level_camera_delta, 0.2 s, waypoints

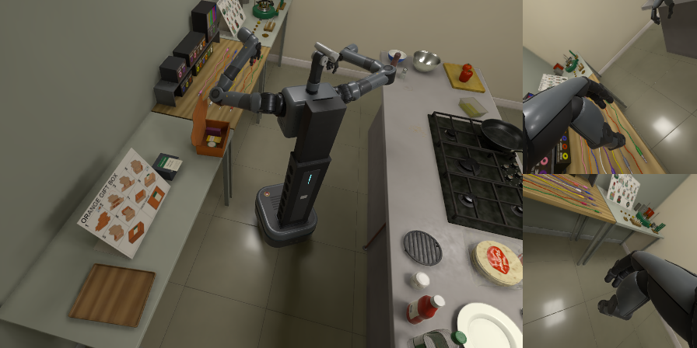R 585 1125 1884, 0 100 0, -48 0 88, 36, tips 17 21 123, 26 73 124, 6 73 125, -15 74 121. L 25 962 1660, 0 100 1, -40 1 -92, 62, tips 17 -7 124, 27 -86 124, 6 -86 124, -16 -86 121. Base. Camera 2161, 6 78 62, 100 -7 0

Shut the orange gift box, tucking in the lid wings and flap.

R499500499500499500501t500500500i500500500m500500499r500500500 L500499499499501500500t499501500i500500500m500500500r500501500 B500500647
